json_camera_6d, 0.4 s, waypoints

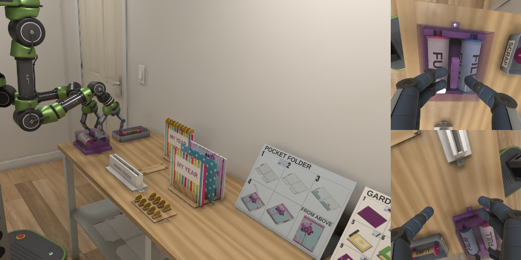R -436 0 1859, -6 94 34, -91 9 -41, 75, tips 0 -47 145, 12 45 147, -12 45 147. L -584 -18 2010, -1 92 40, 79 -24 56, 28, tips 0 23 145, 12 -22 146, -12 -22 146. Base. Camera 825, 5 -94 -34
{"right": {"position": [-0.436, 0.000, 1.859], "rotation": [0.416, 0.333, -0.846, -0.908, 0.094, -0.409], "gripper": 0.075, "thumb": [0.000, -0.047, 0.145], "index": [0.012, 0.045, 0.147], "middle": [-0.012, 0.045, 0.147]}, "left": {"position": [-0.584, -0.018, 2.010], "rotation": [-0.610, -0.322, 0.724, 0.792, -0.238, 0.562], "gripper": 0.028, "thumb": [0.000, 0.023, 0.145], "index": [0.012, -0.022, 0.146], "middle": [-0.012, -0.022, 0.146]}, "base": [0.000, 0.000, 0.000]}

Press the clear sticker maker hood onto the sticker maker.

{"right": {"position": [-0.436, 0.000, 1.859], "rotation": [0.416, 0.333, -0.846, -0.908, 0.094, -0.409], "gripper": 0.075, "thumb": [0.000, -0.047, 0.145], "index": [0.012, 0.045, 0.147], "middle": [-0.012, 0.045, 0.147]}, "left": {"position": [-0.592, -0.076, 2.024], "rotation": [-0.665, -0.314, 0.678, 0.747, -0.255, 0.614], "gripper": 0.038, "thumb": [0.000, 0.028, 0.145], "index": [0.012, -0.027, 0.146], "middle": [-0.012, -0.027, 0.146]}, "base": [0.000, 0.000, 0.000]}
